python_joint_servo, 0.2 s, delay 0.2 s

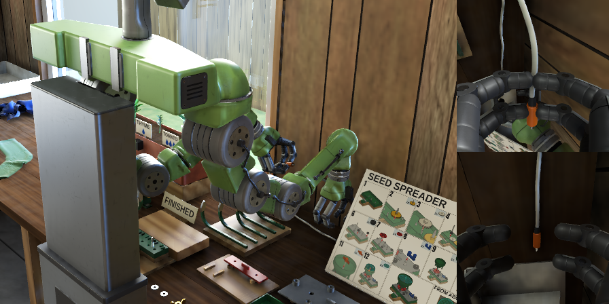R joints -6 29 20 58 130 135 141, 613 -139 883, 0 0 -100, 100 -9 0, 41, tips 19 -28 131, 18 29 131, -18 29 131, -18 -29 131. L joints -12 -16 61 79 162 102 -21, 588 30 1017, 56 -36 -74, 81 4 59, 0, tips 19 6 128, 18 -7 131, -18 -11 129, -18 10 129. Torso joints 731. Base. Camera -746 -1068 1798, 65 65 -40, 72 -70 2
right.servo_j([-0.110, 0.503, 0.342, 1.007, 2.264, 2.350, 2.464])
right.gripper.move(0.041)
right.move_thumb(0.019, -0.028, 0.131)
right.move_index(0.018, 0.029, 0.131)
right.move_middle(-0.018, 0.029, 0.131)
right.move_ring(-0.018, -0.029, 0.131)
left.servo_j([-0.209, -0.275, 1.067, 1.377, 2.830, 1.774, -0.361])
left.gripper.move(0.000)
left.move_thumb(0.019, 0.006, 0.128)
left.move_index(0.018, -0.007, 0.131)
left.move_middle(-0.018, -0.011, 0.129)
left.move_ring(-0.018, 0.010, 0.129)
torso.move(0.731)
base.move(0.000, 0.000, 0.000)

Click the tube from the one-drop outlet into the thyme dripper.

right.servo_j([-0.105, 0.527, 0.297, 0.998, 2.299, 2.299, 2.511])
right.gripper.move(0.033)
right.move_thumb(0.019, -0.023, 0.131)
right.move_index(0.018, 0.024, 0.131)
right.move_middle(-0.018, 0.024, 0.131)
right.move_ring(-0.018, -0.024, 0.131)
left.servo_j([-0.209, -0.272, 1.087, 1.370, 2.819, 1.794, -0.367])
left.move_thumb(0.019, -0.015, 0.112)
left.move_index(0.018, 0.025, 0.099)
left.move_middle(-0.018, 0.020, 0.103)
left.move_ring(-0.018, -0.020, 0.102)
torso.move(0.724)
